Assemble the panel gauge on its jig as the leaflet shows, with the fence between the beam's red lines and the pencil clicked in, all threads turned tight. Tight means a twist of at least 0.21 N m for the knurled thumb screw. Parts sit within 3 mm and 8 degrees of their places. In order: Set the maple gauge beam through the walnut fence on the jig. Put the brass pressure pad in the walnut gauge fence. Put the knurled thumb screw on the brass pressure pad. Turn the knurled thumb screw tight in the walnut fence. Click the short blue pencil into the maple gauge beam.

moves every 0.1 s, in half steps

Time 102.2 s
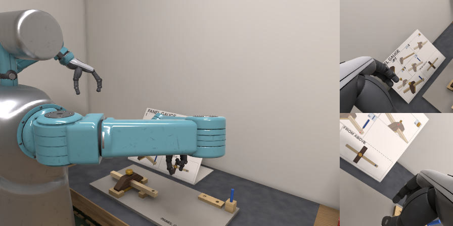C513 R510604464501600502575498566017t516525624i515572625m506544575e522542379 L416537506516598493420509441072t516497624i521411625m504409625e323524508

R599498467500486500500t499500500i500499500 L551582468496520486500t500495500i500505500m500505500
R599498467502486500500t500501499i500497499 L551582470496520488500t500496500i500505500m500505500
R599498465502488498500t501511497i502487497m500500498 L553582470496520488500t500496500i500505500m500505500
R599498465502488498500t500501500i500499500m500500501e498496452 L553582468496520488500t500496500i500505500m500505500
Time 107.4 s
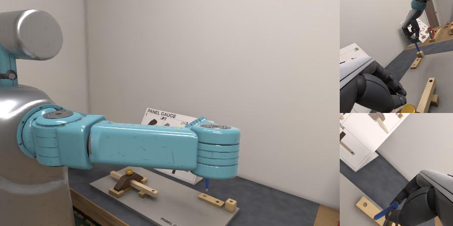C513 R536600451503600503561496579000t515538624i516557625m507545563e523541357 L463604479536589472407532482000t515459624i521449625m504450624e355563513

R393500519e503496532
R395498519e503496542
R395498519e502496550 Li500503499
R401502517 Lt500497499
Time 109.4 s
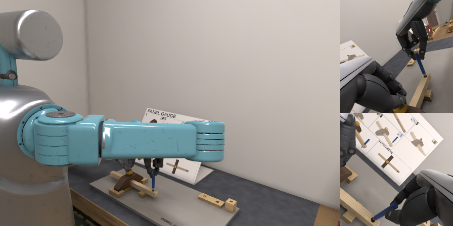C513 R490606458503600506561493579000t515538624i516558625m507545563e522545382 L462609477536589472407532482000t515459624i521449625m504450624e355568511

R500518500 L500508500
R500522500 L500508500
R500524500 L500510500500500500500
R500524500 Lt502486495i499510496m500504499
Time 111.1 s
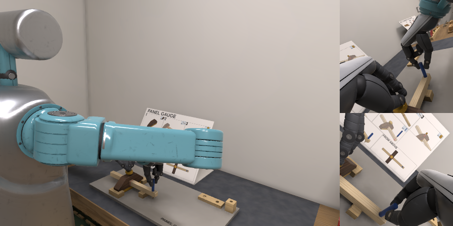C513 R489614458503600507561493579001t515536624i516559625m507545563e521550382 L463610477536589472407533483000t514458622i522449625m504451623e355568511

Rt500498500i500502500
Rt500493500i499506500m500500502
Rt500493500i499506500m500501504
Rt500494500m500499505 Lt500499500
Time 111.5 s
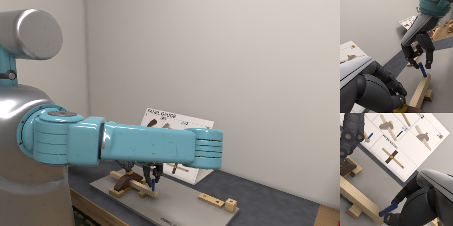C513 R490614458503600507561493579009t515531624i515564625m507546564e521550382 L463610477536589472407533483000t514458623i522449626m504451623e355568511

Rm500498507 Lm500499502
R500498502498500500500m500499505
R500488504496500502500 Li499502500
R500476506494500504500m500500502 Lm500499501
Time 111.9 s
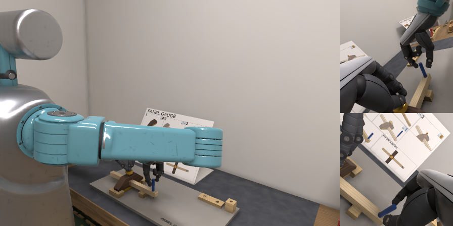C513 R489612458502600505561495579012t515528624i515566625m507544571e521549382 L463610477536589472407533483000t514458623i522449626m504451624e355568511

R500470506492500504500m499500502
R500472504492500504500
R500482504m500500502 Lm500500501
R500494502m500500502
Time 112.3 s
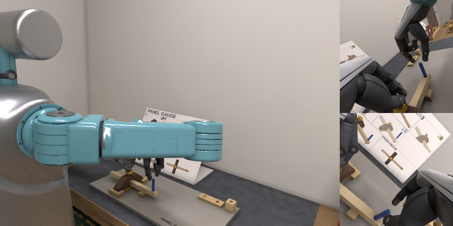C513 R489608459500600501561500579012t515528624i515566625m506544573e521545384 L463610477536589472407533483000t514459623i522449626m504451624e355568511

Li500502499
Rm500500501
R500500498
R494500492e500492500
R488500486
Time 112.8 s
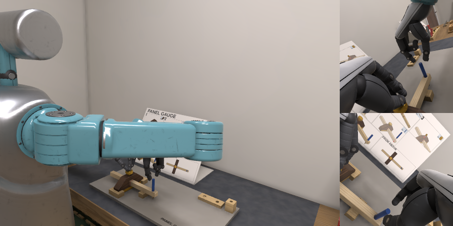C513 R489607458500600501561500579012t515528624i515566625m506544574e521545383 L463610477536589472407533483000t514459623i522450625m504452624e355568511

R486500486 Lt500498500
R490502486
R494504492498500500500
R498506498
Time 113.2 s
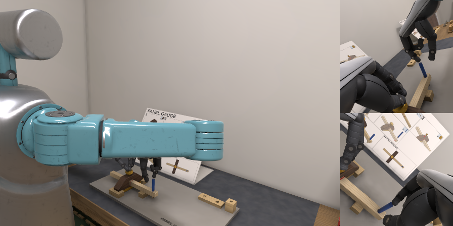C513 R487608455500600500561500579012t515528624i515566625m506544574e521545383 L463610477536589473407533483000t514458623i522449625m504451624e355568511

R500508502
R500510502
R500510500
R500512498
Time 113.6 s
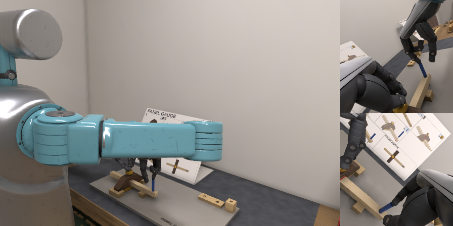C513 R486608456500600500561499579012t515528624i515566625m506544574e521545383 L463610477536589473407533483000t514458623i522449625m504451624e355568511

R500514498i500501501
R500516498i500502501
hold
R502516496
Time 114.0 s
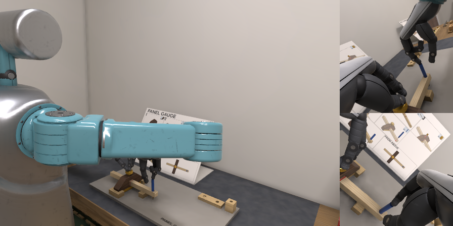C513 R486609456501600501561498579011t515528624i516564625m506544574e521546383 L463610477537589473407533483000t514458623i522449625m504451624e355568511

Ri499504501
hold
Ri499505501
Ri499505502
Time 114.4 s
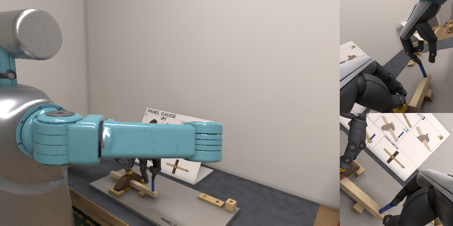C513 R486609456501600502561498579011t515528624i515565625m506544574e521546383 L463610477537589473407533483000t514458623i522449625m504451624e355568511

hold
R500508498i499505502
R502502498i499506501
R502496500
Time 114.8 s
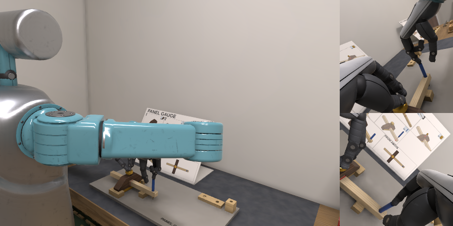C513 R486608455501600500561499579013t515528624i515567626m506544574e521546383 L463610477536589473407533483000t514458623i522449625m504451624e355568511

R504490502
R510492510502500498500i500501500
R514500514504500496500i500497499
R514508514504500498500i501496499
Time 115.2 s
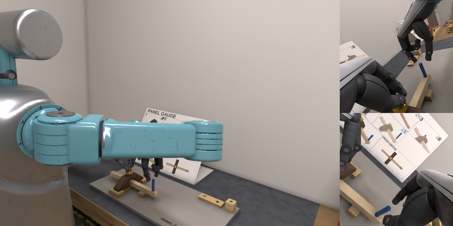C513 R488608457502600502561497579013t515528624i515568626m506544574e521545383 L463610477536589473407533483000t514458623i522449625m504451624e355568511

R512514512504500498500
R508520508
R502526504t500502500i500497500
R500526500t500504500i500495500e500508502
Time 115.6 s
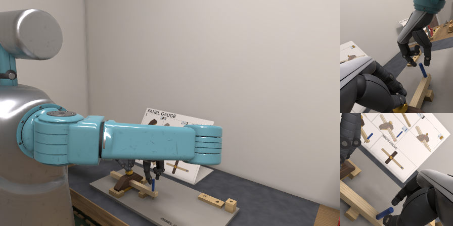C513 R490612459503600503561496579011t515529624i515565625m506544574e521548384 L463610477536589472407533483000t514458623i522449625m504451624e355568511

R500522500
R502512500t500504500i500495500
R500506500t500503500i500495500
Rt500503500i500495500
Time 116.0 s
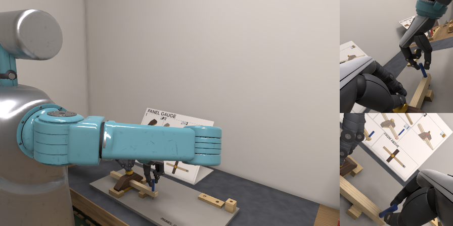C513 R490614459503600503561496579004t515533624i516560626m506544574e521549384 L463610477536589473407533483000t514458623i522449625m504451624e355568511

Rt500503500i501495500
Rt500504500i501495500
Rt500502500i500499500
Rt501504499i501495498m500500499
Rt501508497i502490496m500500497
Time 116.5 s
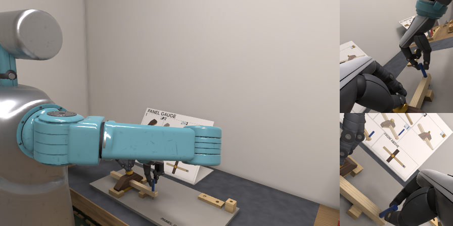C513 R490614459503600503561496579000t515535624i516557626m506544574e521549384 L463610477536589472407533483000t514458623i522449625m504451624e355568511

R502500500t501512496i502486495
R502494500m500500497
R500490500t501512496m500500497
R500492500m500500497 Li499503499
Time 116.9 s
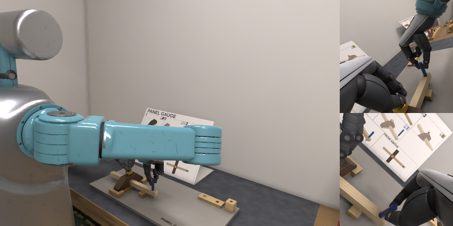C513 R489613459503600503561496579000t516536624i516555625m506544570e521548384 L463610477536589473407533482000t514458623i522449625m504452624e355568511

Rm500500497
Rm500500497
hold
Rt501509497i502490496m500500498
R502502500t500503499i500497499m500500501
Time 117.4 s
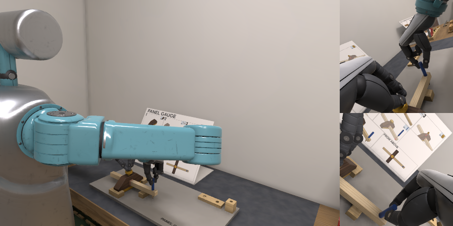C513 R490613459503600503561496579000t516535624i516555625m506544566e521548384 L463610477536589473407533482000t514459624i522449625m504452624e355568511

R502506500t500499500i500501500 Li500502499
Rt500499500i500502500
R500502500t500499500i500502500 L498508500
Rt500498500i500502500 L498496500
